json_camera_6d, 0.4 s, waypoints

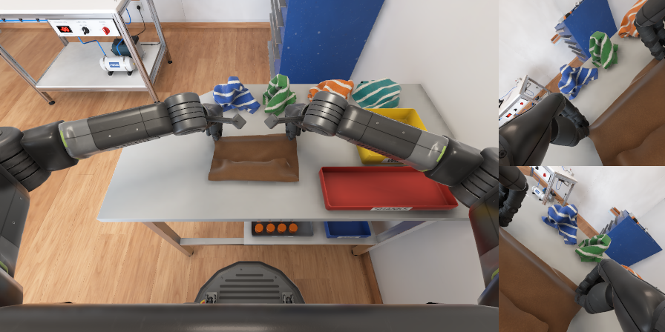R 119 -95 654, 0 49 87, -14 -86 49, 0, tips 13 38 125, 17 50 125, 3 50 126, -12 47 122, -28 49 109. L -94 -94 653, 0 49 87, -14 86 -48, 0, tips 14 -39 125, 20 -51 126, 4 -49 125, -13 -47 122, -28 -49 109. Base. Head 0 55. Camera 554, 0 -53 -85
{"right": {"position": [0.119, -0.095, 0.654], "rotation": [-0.990, 0.120, -0.071, -0.140, -0.863, 0.486], "gripper": 0.000, "thumb": [0.013, 0.038, 0.125], "index": [0.017, 0.050, 0.125], "middle": [0.003, 0.050, 0.126], "ring": [-0.012, 0.047, 0.122], "little": [-0.028, 0.049, 0.109]}, "left": {"position": [-0.094, -0.094, 0.653], "rotation": [0.990, 0.123, -0.073, -0.143, 0.864, -0.484], "gripper": 0.000, "thumb": [0.014, -0.039, 0.125], "index": [0.020, -0.051, 0.126], "middle": [0.004, -0.049, 0.125], "ring": [-0.013, -0.047, 0.122], "little": [-0.028, -0.049, 0.109]}, "base": [0.000, 0.000, 0.000], "head": [0.001, 0.960]}

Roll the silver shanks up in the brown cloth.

{"right": {"position": [0.121, -0.091, 0.621], "rotation": [-0.988, 0.141, -0.067, -0.156, -0.882, 0.444], "gripper": 0.000, "thumb": [0.017, 0.062, 0.115], "index": [0.019, 0.036, 0.119], "middle": [0.005, 0.042, 0.122], "ring": [-0.012, 0.047, 0.122], "little": [-0.028, 0.050, 0.109]}, "left": {"position": [-0.096, -0.089, 0.619], "rotation": [0.988, 0.139, -0.069, -0.155, 0.883, -0.443], "gripper": 0.000, "thumb": [0.018, -0.063, 0.115], "index": [0.019, -0.035, 0.120], "middle": [0.005, -0.043, 0.122], "ring": [-0.013, -0.047, 0.122], "little": [-0.028, -0.048, 0.109]}, "base": [0.000, 0.000, 0.000], "head": [0.002, 0.959]}
